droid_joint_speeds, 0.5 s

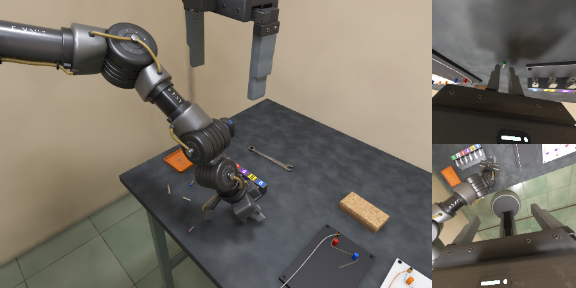R joints 153 1 -137 108 -28 48 -163, 451 -70 1278, 0 0 -100, 0 -100 0, 110. L joints 76 -4 -126 69 -30 -28 -43, 611 -37 829, 51 -23 -83, 41 91 0, 17. Torso joints 838. Camera 238 -327 1420, 49 62 -62, 79 -61 1

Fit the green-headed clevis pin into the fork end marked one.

[0.00, 0.00, 0.00, 0.00, 0.00, 0.01, 0.00, 0.00, -0.09, 0.00, 0.08, -0.10, 0.01, -0.02, -0.12, 0.85, -0.002]
